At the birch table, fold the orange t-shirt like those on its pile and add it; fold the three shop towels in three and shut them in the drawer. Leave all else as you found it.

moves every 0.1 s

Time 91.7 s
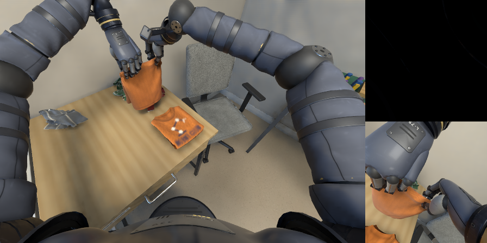C552 R470565378483597517433475571003t513538623i524555625m504557627r487550622l473550609e565539317 L448566355483597517433476570002t519469624i521451625m505453626r487452622l473451609e402540307 E500552

L498500500 B497500472
R498500499 B499500483
R497500499 L497500499
R498500500
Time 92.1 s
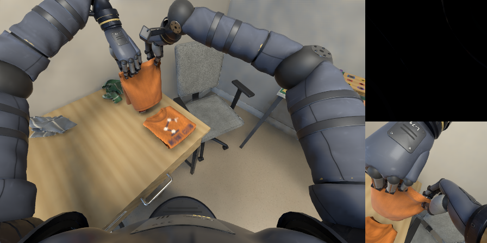C552 R470565377483597517433475571003t513538623i524555625m504557627r487550622l473550609e565539317 L448566355483597517433476570002t519469624i521451625m505453626r487452622l473451609e401540307 E500552

hold
hold
hold
hold
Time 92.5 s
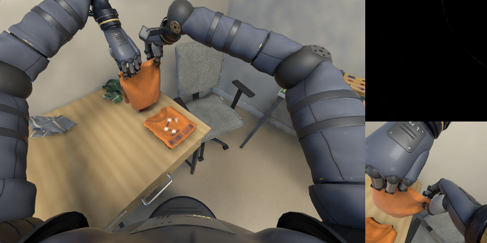C552 R470565378483597517433476571003t513538623i524555625m504557627r487550622l473550609e565539317 L448566355483597517433476570002t519469624i521451625m505453626r487452622l473451609e401540307 E500552

hold
hold
hold
hold
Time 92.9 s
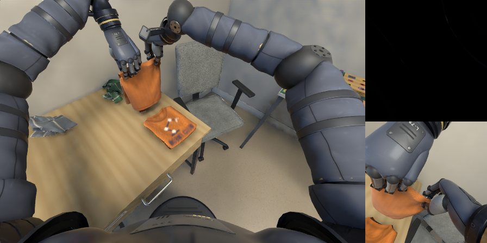C552 R470565378483597517433476571003t513538623i524555625m504557627r487550622l473550609e565539317 L448566355483597517433476570002t519469624i521451625m505453626r487452622l473451609e401540307 E500552

hold
hold
hold
hold
